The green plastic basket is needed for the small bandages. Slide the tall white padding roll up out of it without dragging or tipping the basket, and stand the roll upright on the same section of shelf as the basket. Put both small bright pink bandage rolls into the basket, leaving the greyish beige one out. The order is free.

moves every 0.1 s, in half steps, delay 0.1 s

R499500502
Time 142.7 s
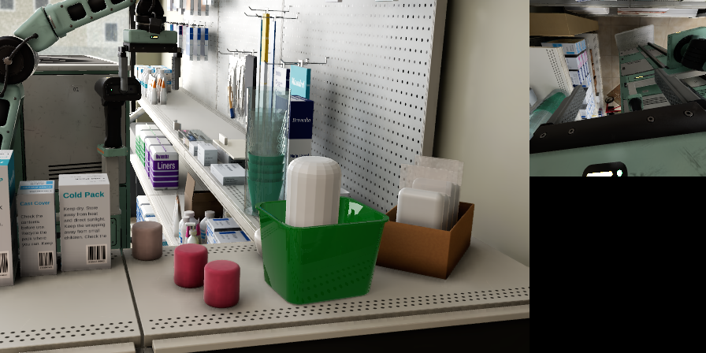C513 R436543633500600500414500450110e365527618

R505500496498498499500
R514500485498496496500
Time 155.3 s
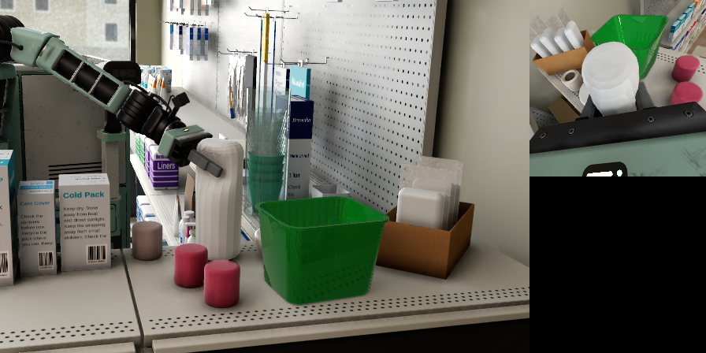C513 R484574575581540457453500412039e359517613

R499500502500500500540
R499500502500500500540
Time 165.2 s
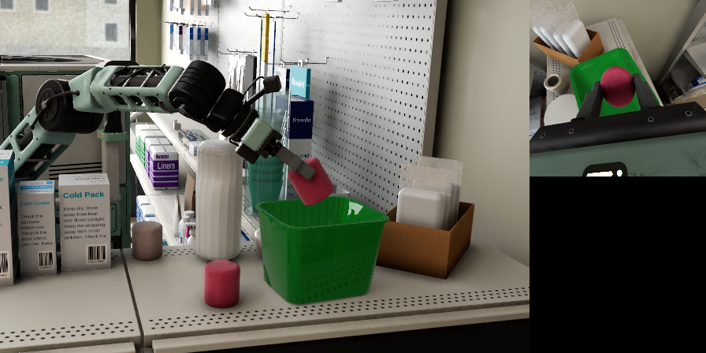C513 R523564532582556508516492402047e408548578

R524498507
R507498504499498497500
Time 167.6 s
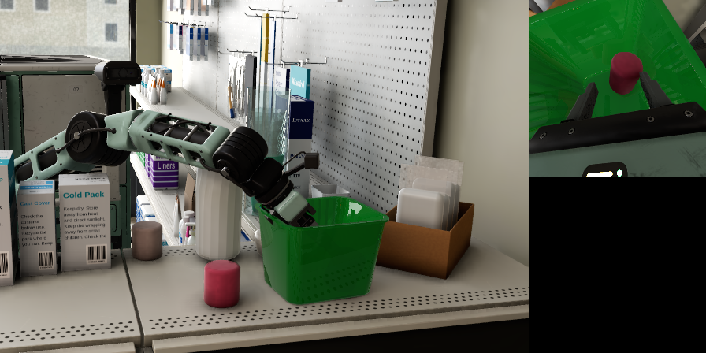C513 R533599538570571508521490403067e420562580

hold
hold
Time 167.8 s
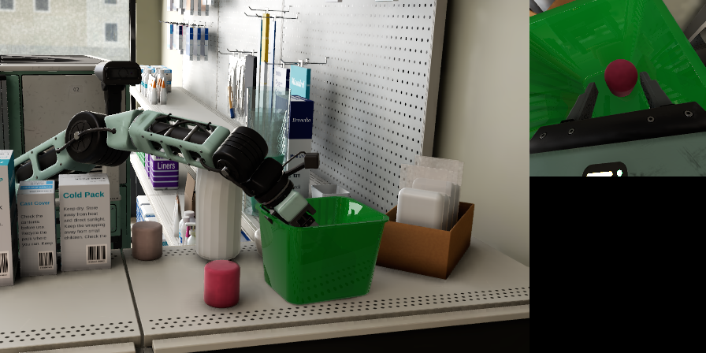C513 R533599538570571508521490403067e420562580

hold
R497486501501500498500
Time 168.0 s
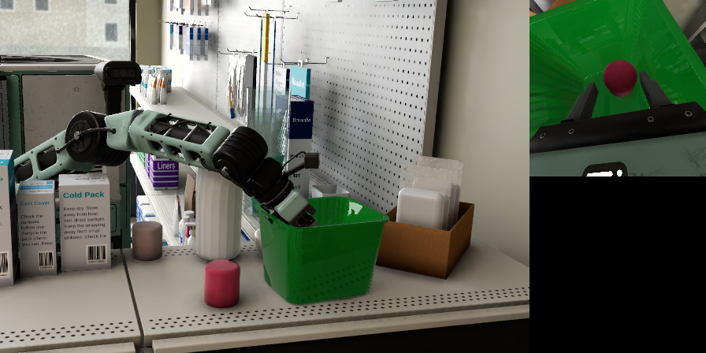C513 R533599538570571508521490403067e420562580

R497470498501500494500
R496442495503500488500
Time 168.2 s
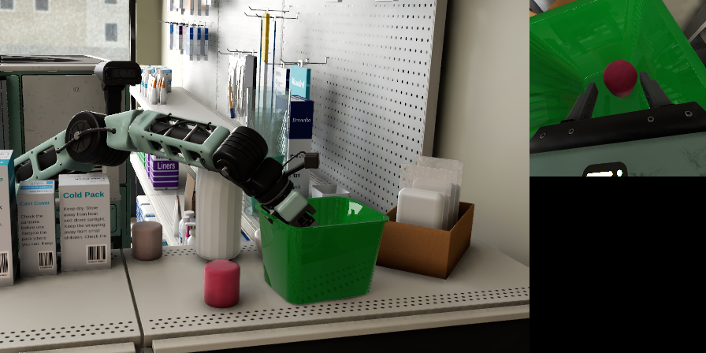C513 R533599538570571508521490403067e420562580

R495420492503498483500
R492400490503498480500
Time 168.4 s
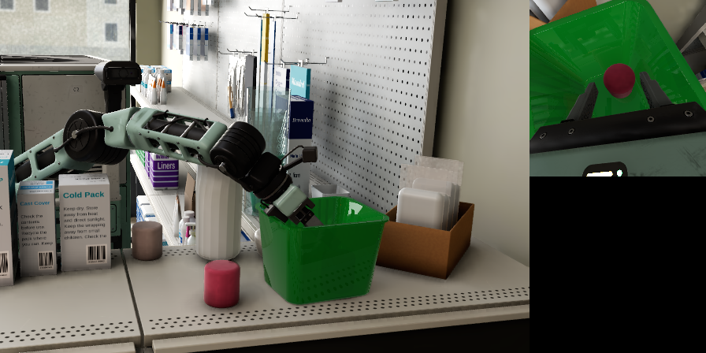C513 R533595537573568508521490403067e419561579

R488396488503498480500
R477404488505502484500
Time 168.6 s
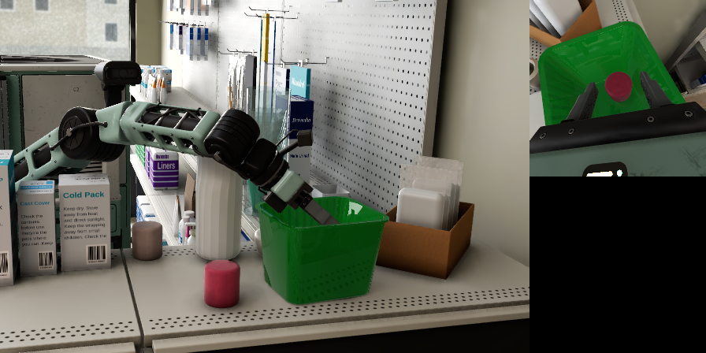C513 R532586536577564510521490403067e417559577

R463420484504508493500
R440446480506516506500
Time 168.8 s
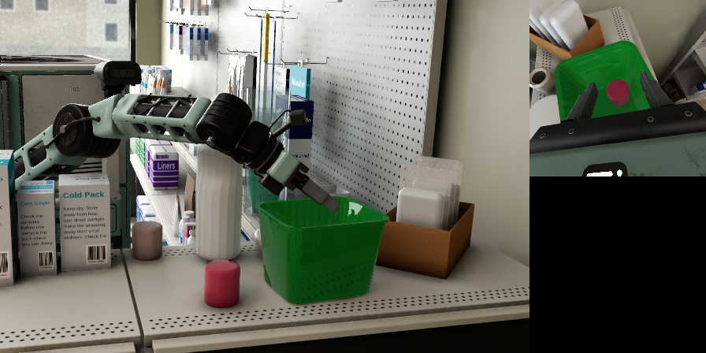C513 R531577534580559510520490403067e414557576

R423472476507524519503
R412494474508528526500
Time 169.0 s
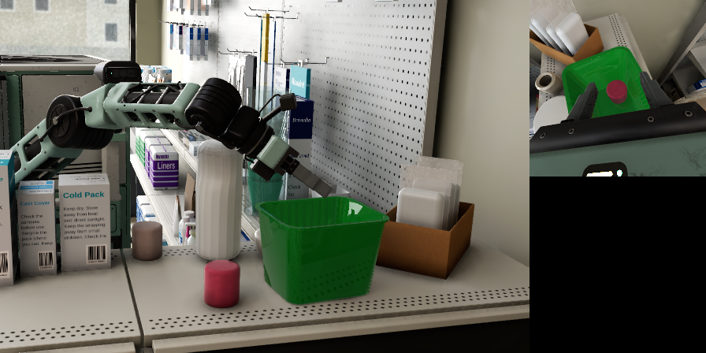C513 R526570532580559508516491402067e411552577

R412506474507528530500
R416516477507528530500e481466531
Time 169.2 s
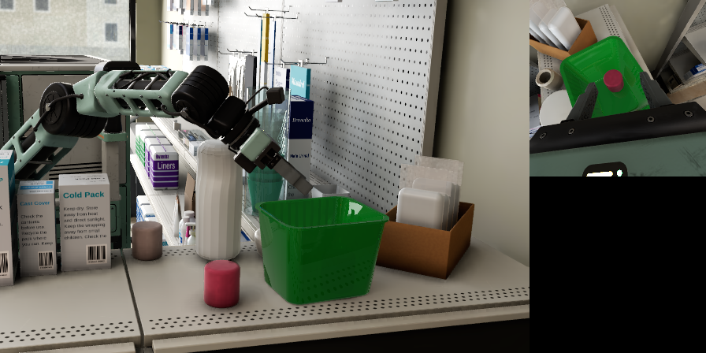C513 R520570530577564504509495401067e407547580

R418524478507528530505e487474529
R422532482507528528500
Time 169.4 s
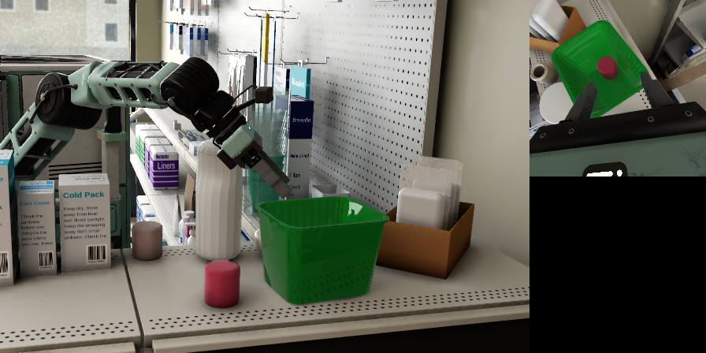C513 R512570527571571499501497400070e405543582

R422542482508528529500
R425552485507530530500
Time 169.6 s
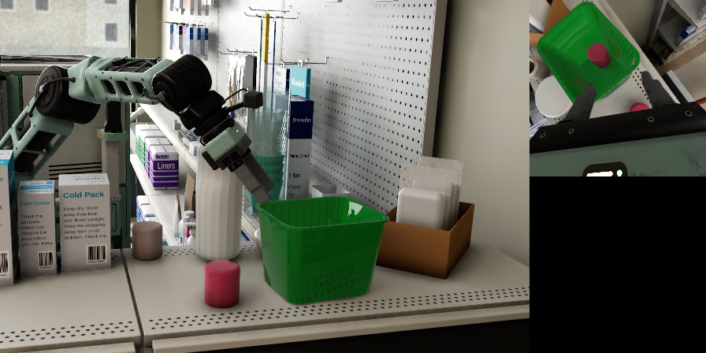C513 R504573525564577494492499400072e404541585

R428560487507528530500
R438562490507526528500
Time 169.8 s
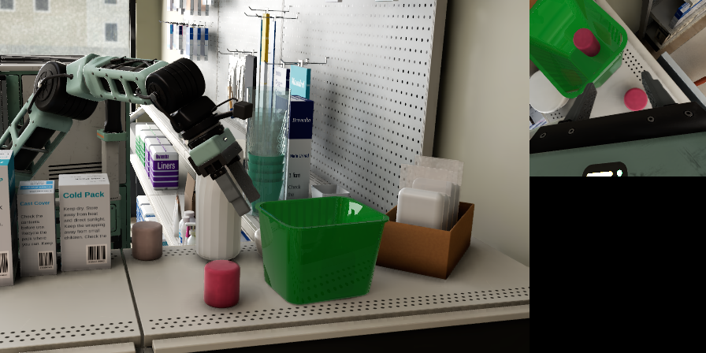C513 R495579522553584490480501402072e403539587

R444558492507524523500
R459546494505518519500
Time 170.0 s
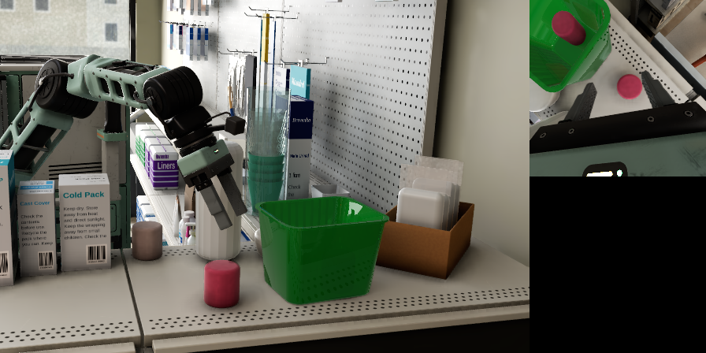C513 R489585521544589488471501404072e403539589

R473530498502512513500
R487514502
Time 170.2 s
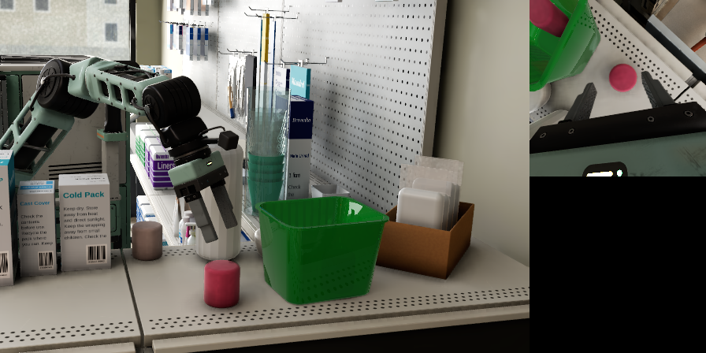C513 R485590520538592487464501407072e403539590

hold
hold
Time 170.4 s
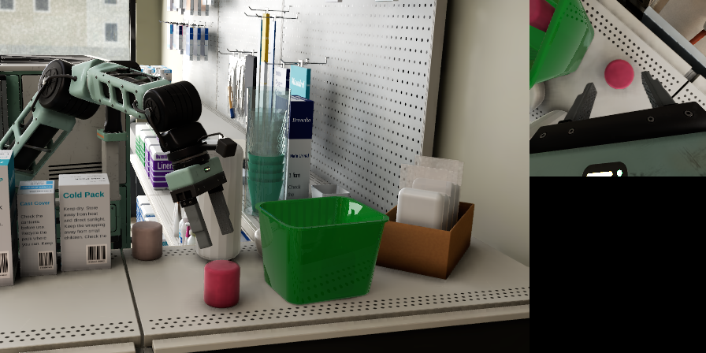C513 R483592520535593486462500407072e404539590

R499496502
hold
hold
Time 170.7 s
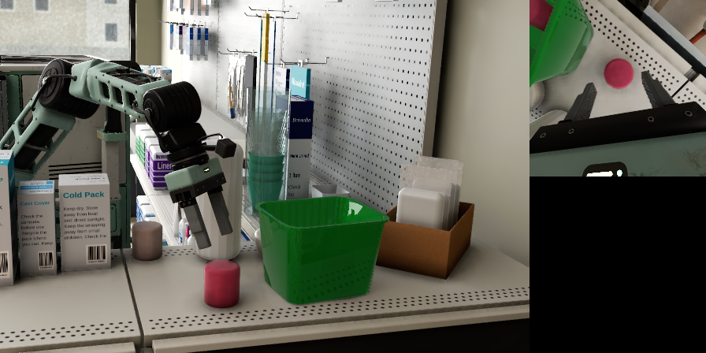C513 R483592520535593486462500407072e404539590

R502508501
R504520500
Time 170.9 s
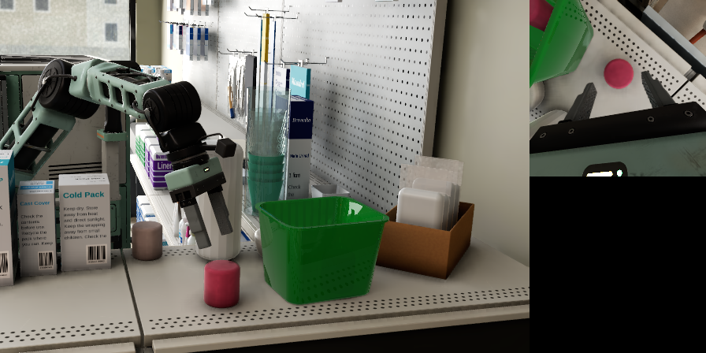C513 R483592520535593486462500407072e404539590

R507536500
R510544499
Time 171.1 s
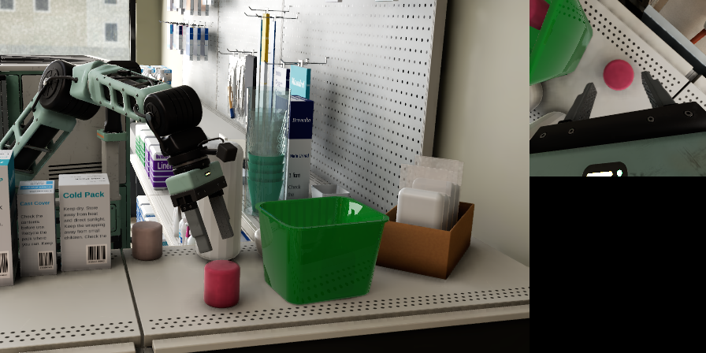C513 R484594520535593486462500407072e404540590

R511550497e518518497
R511550497e520518498
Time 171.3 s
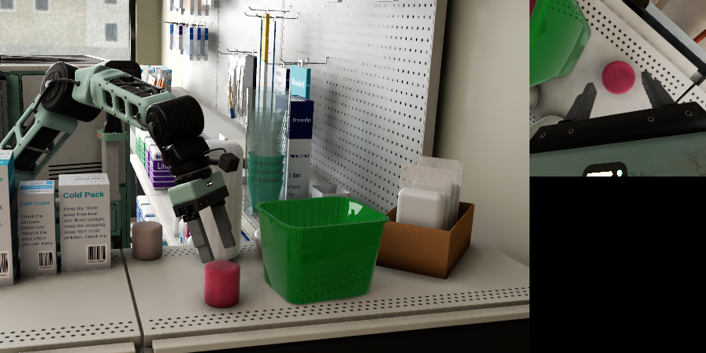C513 R485599519535593486462500407072e405540590

R508540498
R504530500
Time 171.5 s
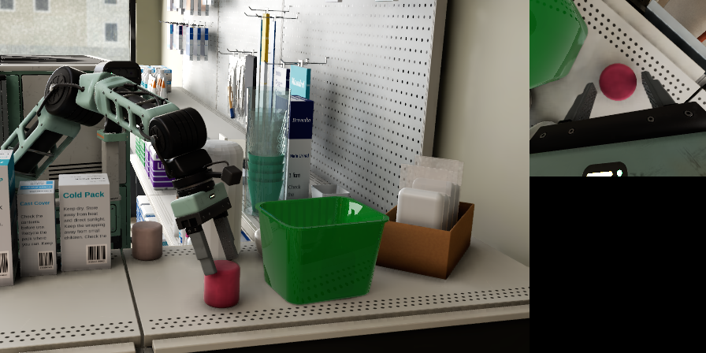C513 R486604519535593486462500407072e407542589

R502516501
hold
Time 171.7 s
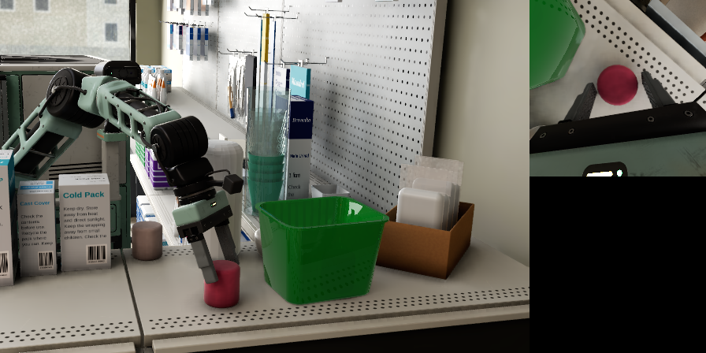C513 R487607518535593486462500407072e408543589

hold
R500498504500500500473
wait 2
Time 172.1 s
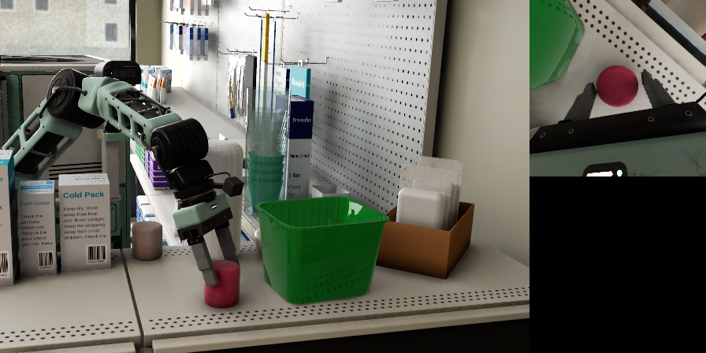C513 R487607518535593486462500407072e408544589

R499496502
hold
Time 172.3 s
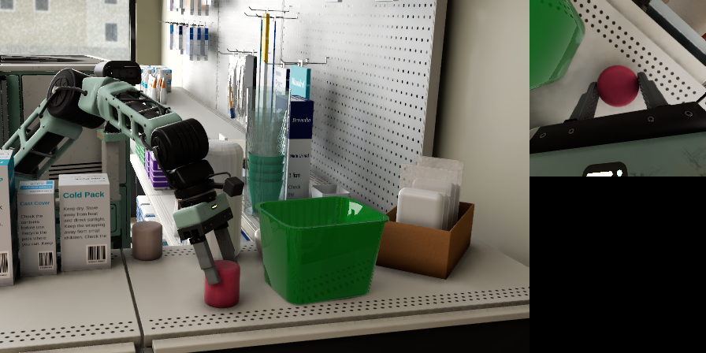C513 R487607519535593486462500407057e408544589

hold
hold
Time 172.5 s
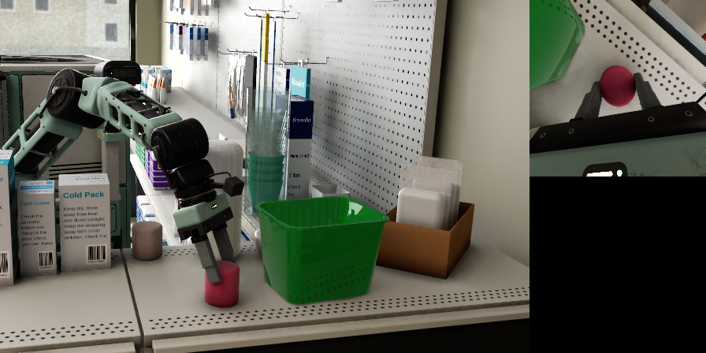C513 R487607518535593486462500407049e408544589

hold
R498488503
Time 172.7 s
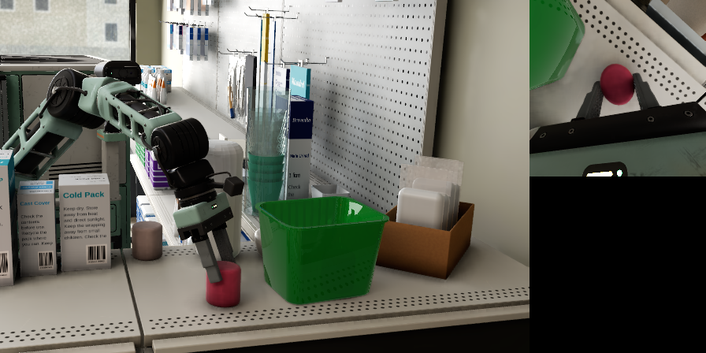C513 R487607518535593486462500407047e408544589

R500472504500498500500
R503444507497494498500
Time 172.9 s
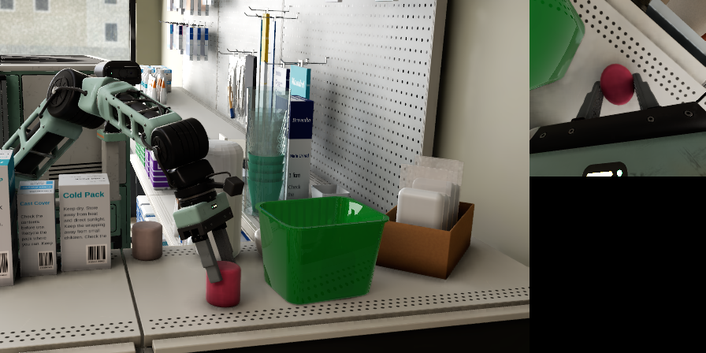C513 R487607519535593486462500407047e408544589

R509420508494490494500
R515396514489484491500
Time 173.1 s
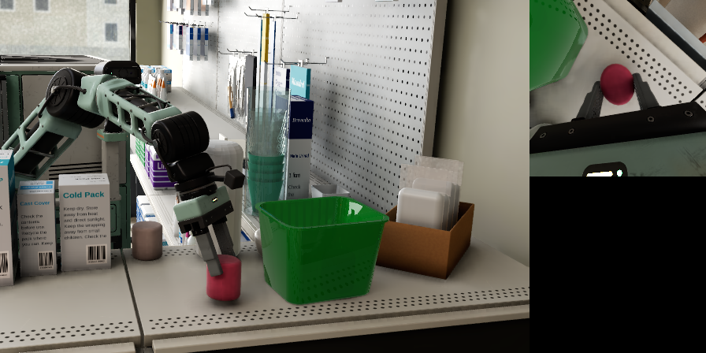C513 R487603519535593486464500407047e408543589

R518388516486478489500
R525382520482474487500
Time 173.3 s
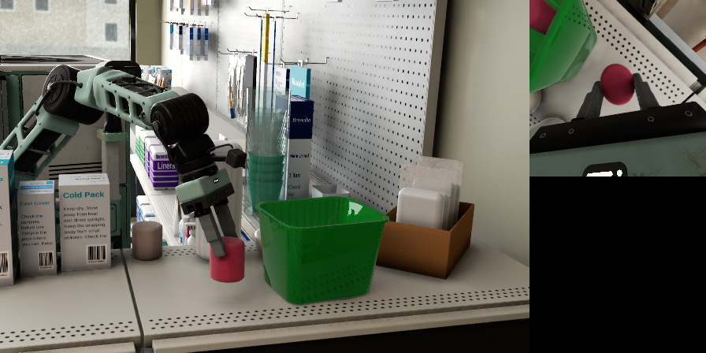C513 R488594519538591485468498405047e406541589

R529382522482472487500
R540392527481472486500
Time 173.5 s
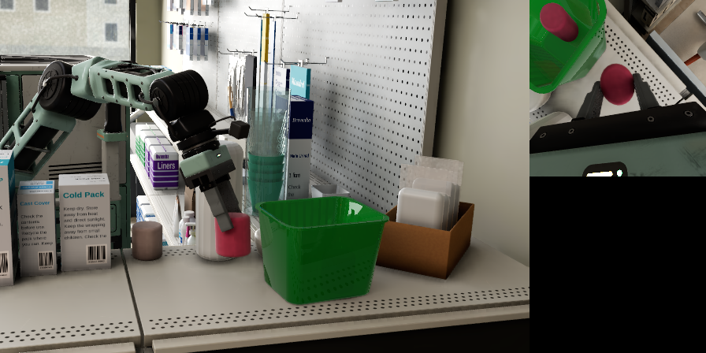C513 R491583521543589483476494403047e404539589

R550406529481470486500
R574434536482470484500
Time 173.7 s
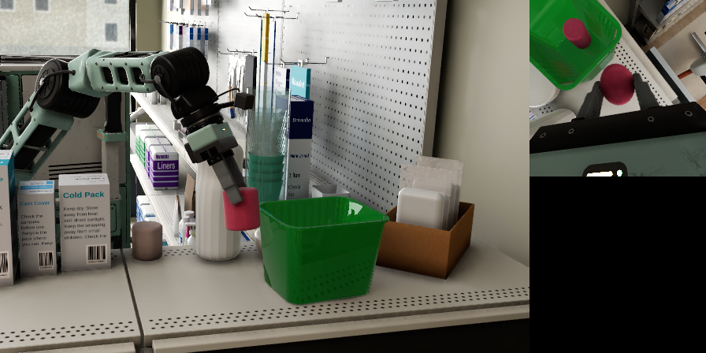C513 R494572523548586482484489402047e403539589

R593462540483474485500
R598490544485478486500
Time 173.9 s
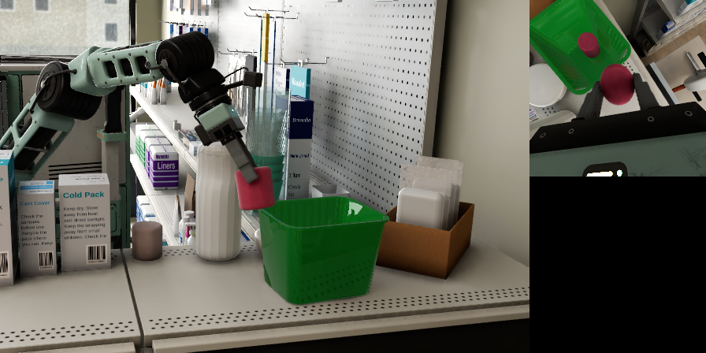C513 R500565526554582482493483402047e404540588

R591506539487482490500
R565510528491486492500
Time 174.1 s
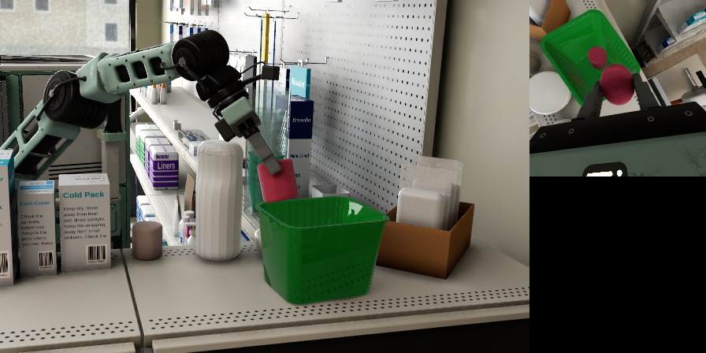C513 R510564530559579483500478402047e409545587

R542508519
R517502510498496496500
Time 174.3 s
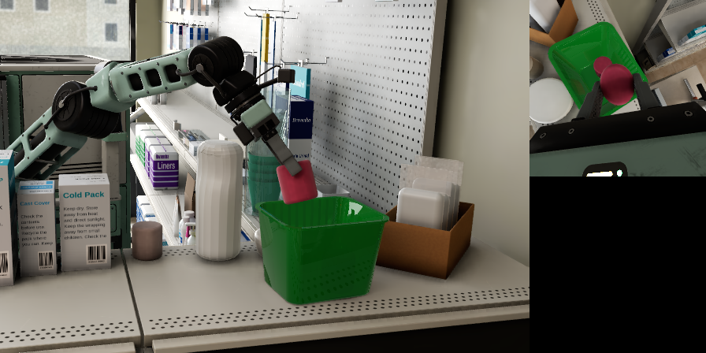C513 R517565533562577483505475403047e413550585

hold
hold
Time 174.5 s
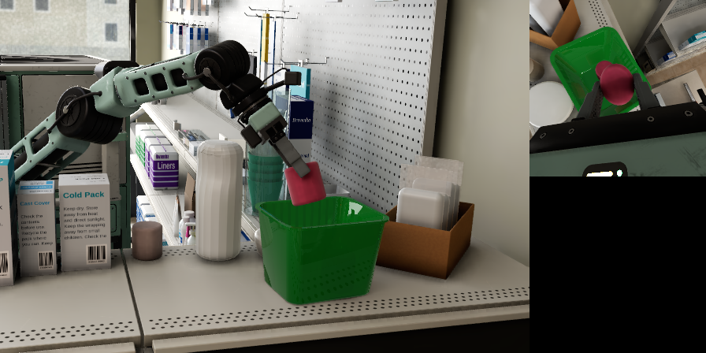C513 R519566534563576483506474404047e414551585

hold
R499506502501500503500
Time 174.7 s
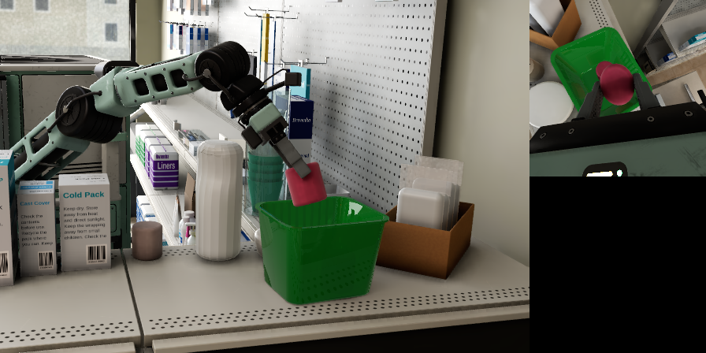C513 R519566534563576483506474404047e414551585

R499518502
R501542498503500507500
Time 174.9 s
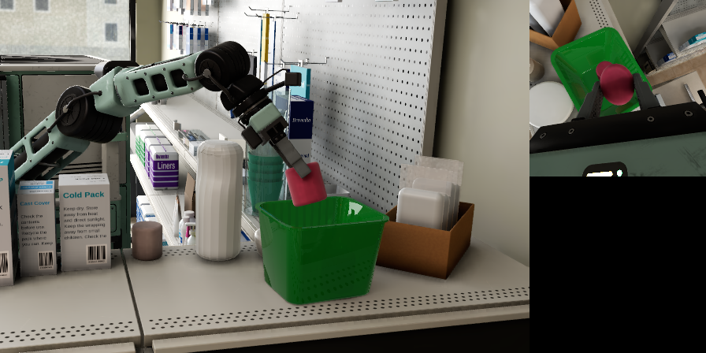C513 R519566534563576484506474404047e414551585

R502558501505500510500e517518503
R504572498506502513500e524530499
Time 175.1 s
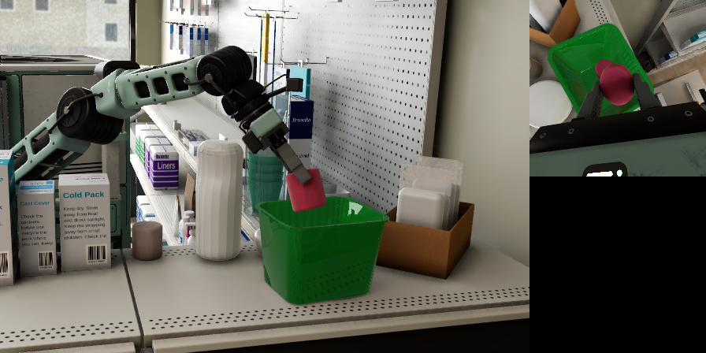C513 R520569534562577484507475403047e414551585

R504572500504502512500
R504570500504500512500
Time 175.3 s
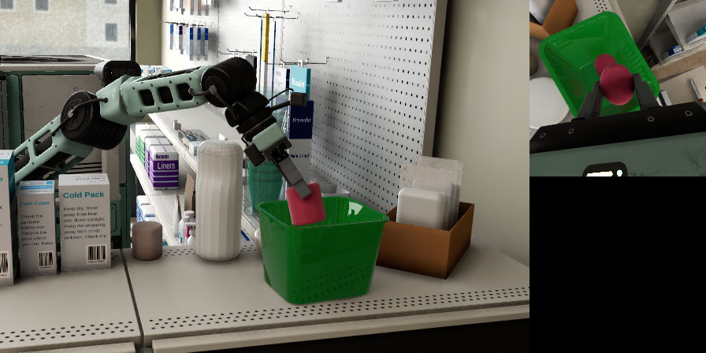C513 R520576533558580486507477403047e417554585

R505566503505498510500
R506566501505498510500
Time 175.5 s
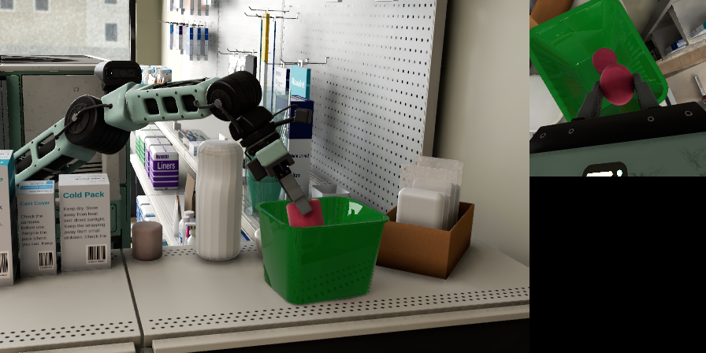C513 R521583533555582486508479403047e418557585

R506560501504500509500
R504548500503500507500
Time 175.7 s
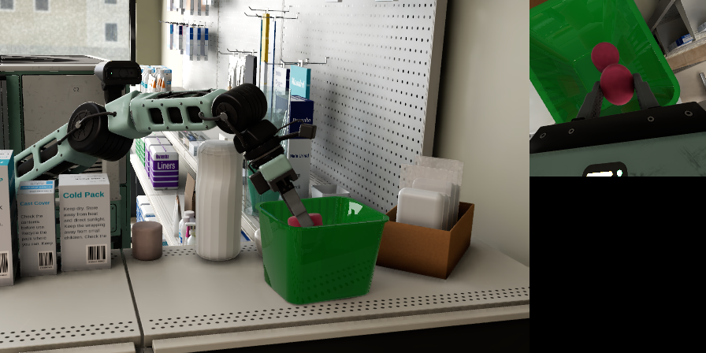C513 R522590533552585489509481402047e420560584

R502534501502500504520
R499514502
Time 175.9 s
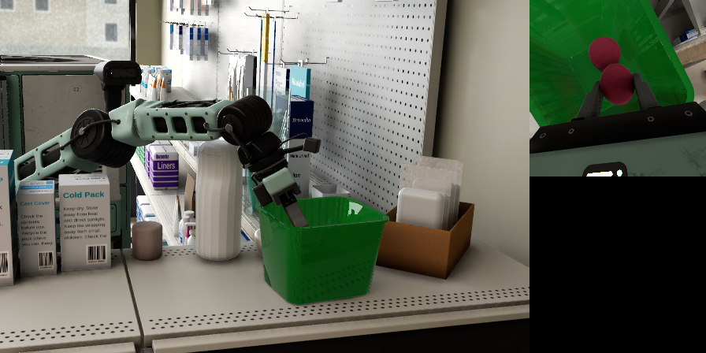C513 R522594533550586489510482402047e422563583

hold
hold
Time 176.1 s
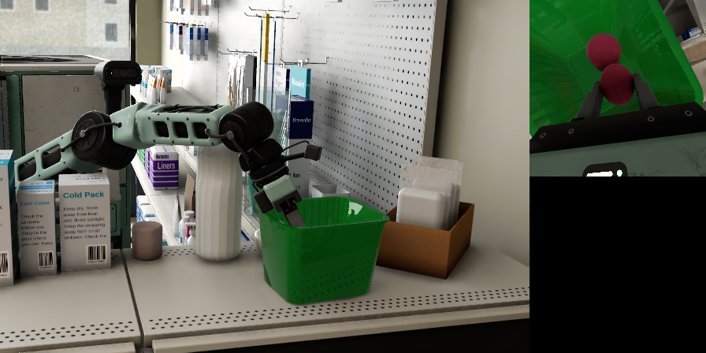C513 R522597533549586490510483402047e422563583

hold
hold
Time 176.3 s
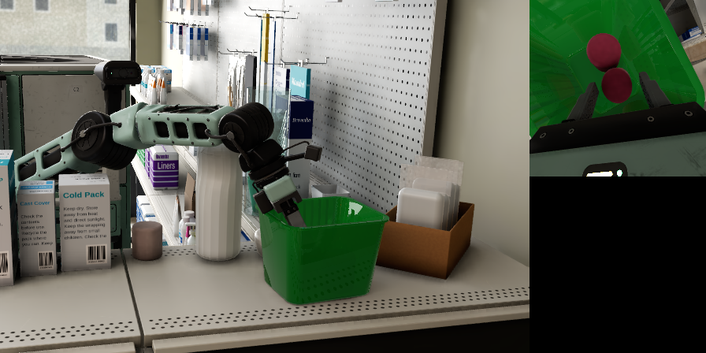C513 R523597533549586490510483402067e422563583

hold
hold
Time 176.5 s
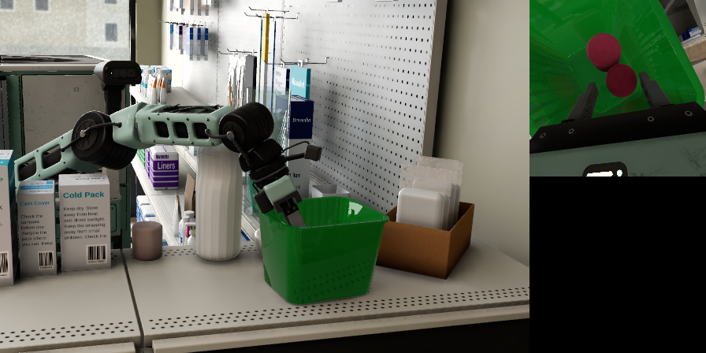C513 R523597533549586490510483402067e422563583

hold
R496490502
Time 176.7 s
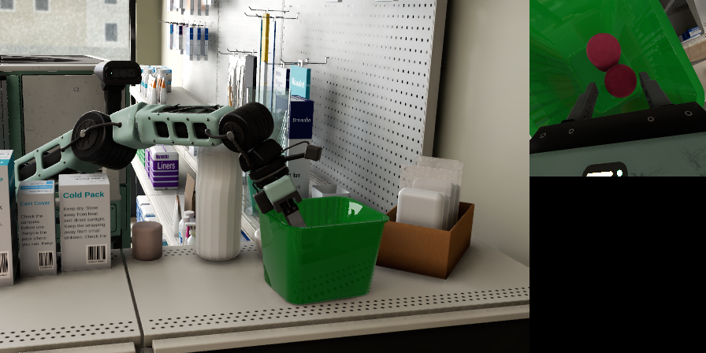C513 R523597533549586490510483402067e422563583

R496476502498500499500
R493454503496500495500
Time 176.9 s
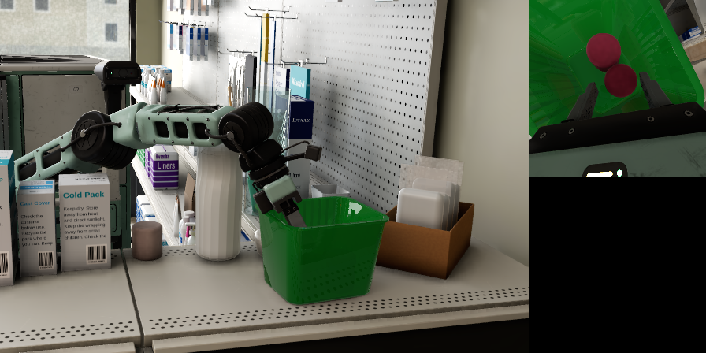C513 R522597533549586490510483402067e422563583

R491434504495502490500
R487418506494502487500
